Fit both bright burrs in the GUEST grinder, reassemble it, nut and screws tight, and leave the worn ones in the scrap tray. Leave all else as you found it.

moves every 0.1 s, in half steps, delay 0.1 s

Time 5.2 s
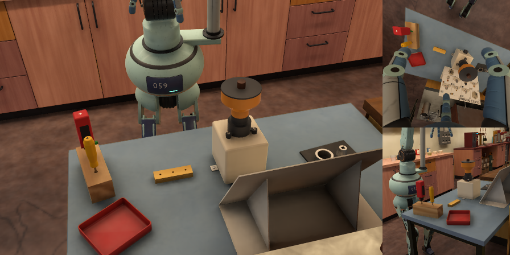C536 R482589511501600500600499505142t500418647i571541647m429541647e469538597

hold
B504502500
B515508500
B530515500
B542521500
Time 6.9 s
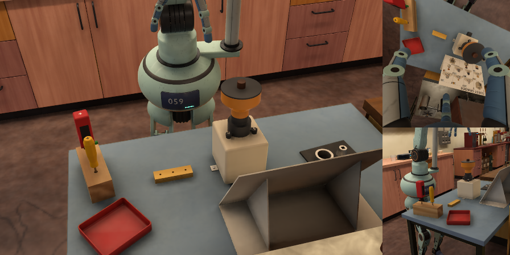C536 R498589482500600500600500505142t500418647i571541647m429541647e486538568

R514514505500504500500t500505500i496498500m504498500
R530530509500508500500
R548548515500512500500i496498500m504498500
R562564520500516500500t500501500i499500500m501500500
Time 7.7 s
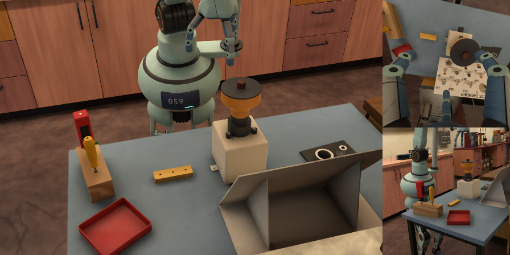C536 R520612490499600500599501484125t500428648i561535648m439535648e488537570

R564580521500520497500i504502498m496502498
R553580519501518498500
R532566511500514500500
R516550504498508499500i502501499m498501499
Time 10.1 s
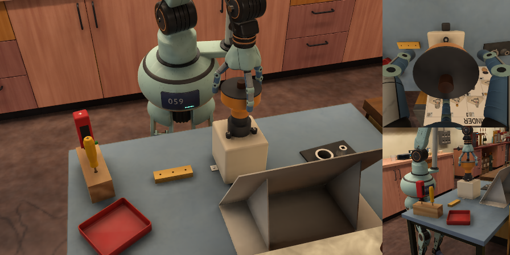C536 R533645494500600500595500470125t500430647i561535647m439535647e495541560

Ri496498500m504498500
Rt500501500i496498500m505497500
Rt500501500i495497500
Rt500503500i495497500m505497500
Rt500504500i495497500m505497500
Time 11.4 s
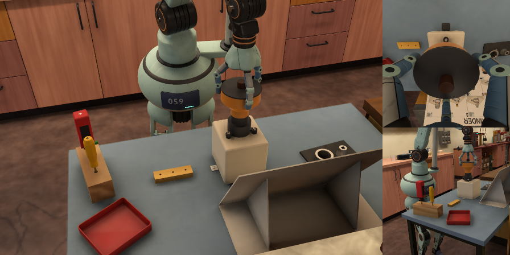C536 R533645494500600500595500470105t500438647i552529647m448530647e495541560

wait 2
R500486500
R500470500
R496460502
R486458505
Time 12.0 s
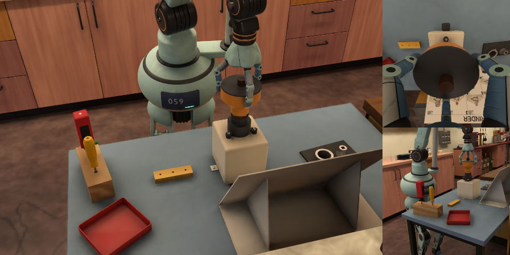C536 R533641494500600500595500470105t500438647i552530647m448530647e494540563

R457472511
R428494522
R409510528
R402522530
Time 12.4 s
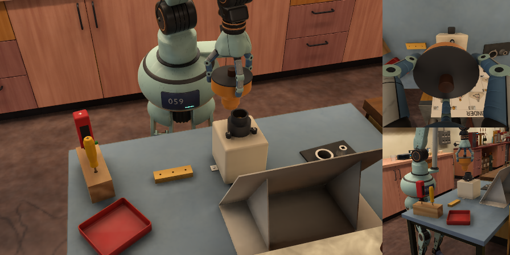C536 R521637497500600500595500470105t500438647i552530647m448530647e488537571

R399530531
R399532531
R401534532
R405542530
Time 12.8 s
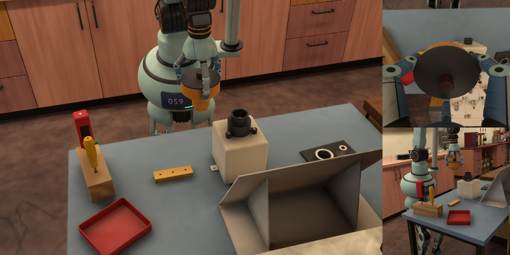C536 R499643503501600500595499470105t500438647i552530647m448530647e485536577

R412558526
R426572521
R447588516
R469600509
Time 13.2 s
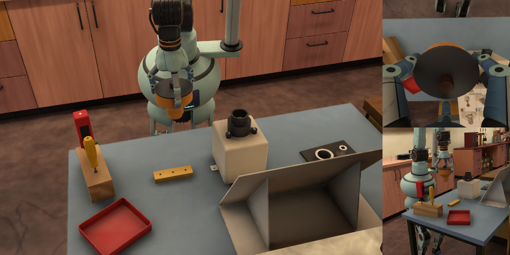C536 R481657508501600500595499470105t500438647i552530647m448530647e484537571

R485608504
R494608501
R500600500
R502586501
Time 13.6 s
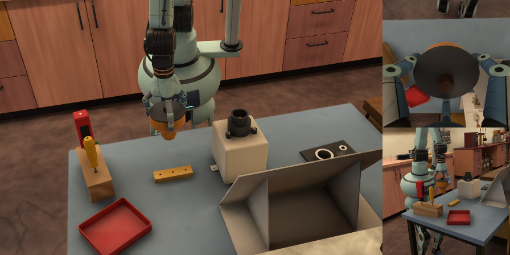C536 R478681509500600500595500470105t500438647i552530647m448530647e482545551

R502562501
R500536500
R500514500
hold
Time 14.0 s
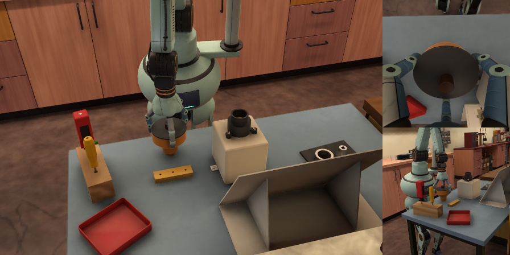C536 R478693509500600500595500470105t500438647i552530647m448530647e481550543

hold
Rt500510500i487493500m513492500
Rt500500499i500500501m500500501
Rt500498500i502501500m498501500
Rt500496500i503502500m497502500
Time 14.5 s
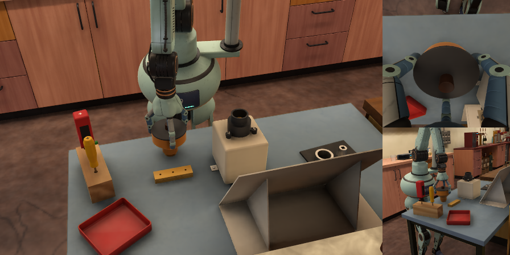C536 R478693509500600500595500470109t500437646i554531647m446531647e481550543

R500502500t500490501i509505500m492505500
Rt500483500i518511499m482511499
Rt500487500i515509499m485509499
Rt500493500i509506499
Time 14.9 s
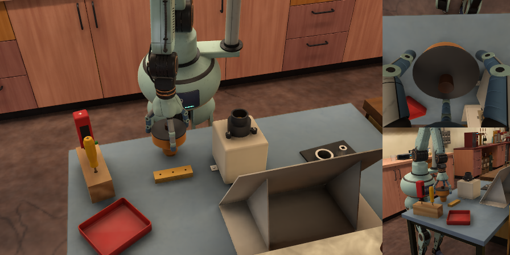C536 R478693509500600500595500470142t500421647i569540647m431540647e481550543

Rt500496500m498501500
Rt500498500
hold
hold
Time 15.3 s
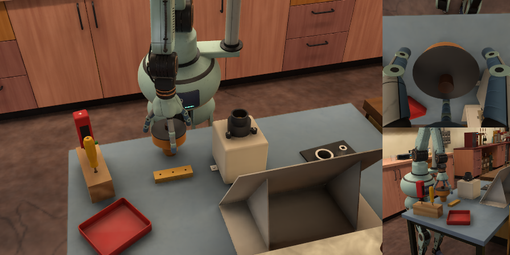C536 R478693509500600500595500470142t500418647i571541646m429541646e481550543

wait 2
R500482500t500512500i489493500m511494500
R500462500500498500500
R497436500500494500500t500511500i490494500m510494500
R493418500500490500500t500507499i490494499m509495499
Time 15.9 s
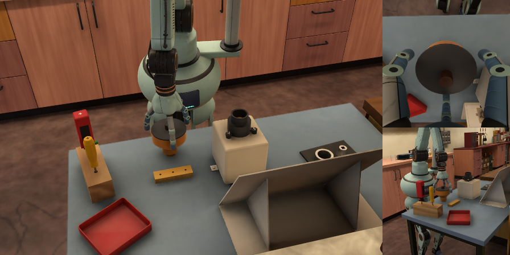C536 R478687509500600500596500471126t500429647i561535647m439535647e482545550

R482410494500484500500t500506500i490494500m510494500
R467412488500478500500t500505500i489494500m510494500
R447420484502478501500t500506500i489494500m511494500
R432430481502476501500t500507500i489494500m510494500
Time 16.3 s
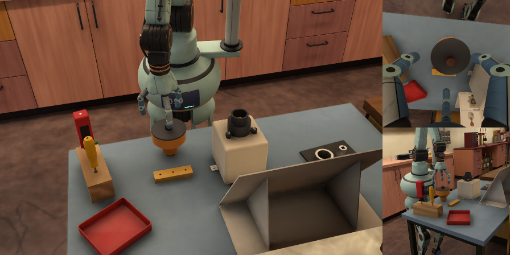C536 R473667507500600499599500484105t500436647i550529646m449529647e482539565

R423444477502476501500t500508500i489494500m510494500
R415452474500476500500t500509500i495497500m504497500
R411456473500476500500t500509500i496497500m504497500
R409458472502476501500t500509500i498499500m503498500
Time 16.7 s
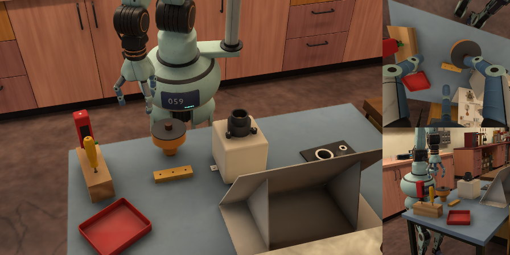C536 R455655502501600500600499502083t500445647i540523646m459524647e479539566

R411460473502476501500t500509500
R413462474499478502500t500501500i495497500m505498500
R409464472499478502500t500506499i489493498m512493498
R411470473500476503500t500504499i496498499m504498499
